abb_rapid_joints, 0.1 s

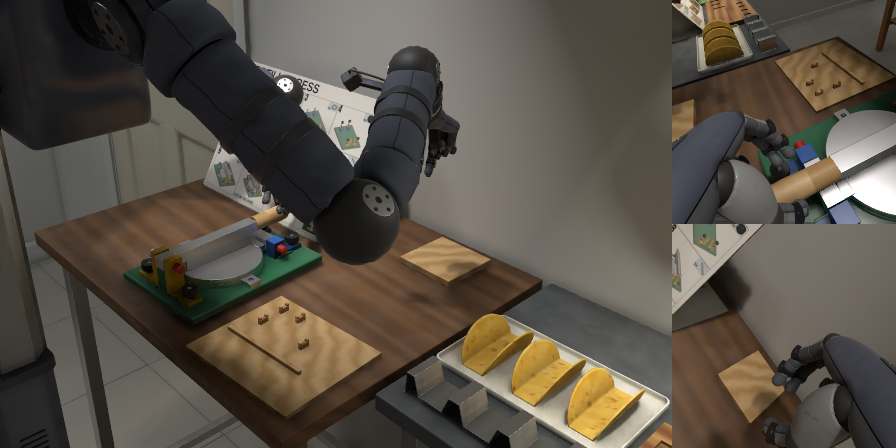R joints 20 48 -22 115 48 -72 10, 508 -251 224, 0 0 -100, 91 42 0, 32, tips 15 23 124, 24 70 125, 6 70 125, -10 40 66, -21 39 60. L joints 53 24 -79 72 105 -69 -49, 420 23 100, -46 1 -89, 4 100 -1, 41, tips 15 -18 124, 24 -74 125, 7 -74 125, -10 -40 62, -22 -40 56. Torso joints 919. Base. Camera -333 -988 699, 59 66 -46, 75 -67 0
T_ROB_R: MoveAbsJ [19.9,48.0,-22.1,115.1,48.4,-71.5,9.9], vmax, fine, tool0;
T_ROB_R: g_MoveTo 31.8;
T_ROB_R: Set_thumb [14.5,23.4,124.1];
T_ROB_R: Set_index [24.2,70.0,125.1];
T_ROB_R: Set_middle [6.1,70.4,125.1];
T_ROB_R: Set_ring [-9.8,40.2,65.8];
T_ROB_R: Set_little [-21.4,38.7,59.9];
T_ROB_L: MoveAbsJ [52.5,23.5,-78.6,72.1,105.5,-68.7,-49.2], vmax, fine, tool0;
T_ROB_L: g_MoveTo 40.6;
T_ROB_L: Set_thumb [15.4,-18.4,124.5];
T_ROB_L: Set_index [24.3,-73.9,125.0];
T_ROB_L: Set_middle [7.5,-74.0,125.2];
T_ROB_L: Set_ring [-10.3,-40.3,62.3];
T_ROB_L: Set_little [-21.8,-39.5,56.1];
Set_torso [919.2];
Set_base [0.0,0.0,0.0];

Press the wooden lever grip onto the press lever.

T_ROB_R: Set_thumb [13.9,23.2,124.3];
T_ROB_R: Set_middle [6.1,70.3,125.1];
T_ROB_R: Set_ring [-9.9,40.2,65.6];
T_ROB_R: Set_little [-21.1,38.6,60.0];
T_ROB_L: MoveAbsJ [55.0,25.8,-77.3,78.0,105.7,-70.4,-44.0], vmax, fine, tool0;
T_ROB_L: g_MoveTo 39.8;
T_ROB_L: Set_thumb [15.4,-19.3,124.5];
T_ROB_L: Set_index [24.2,-73.9,125.0];
T_ROB_L: Set_middle [6.6,-74.1,125.2];
T_ROB_L: Set_ring [-10.1,-40.2,63.6];
T_ROB_L: Set_little [-20.6,-38.6,59.1];
Set_base [-0.2,0.0,0.0];
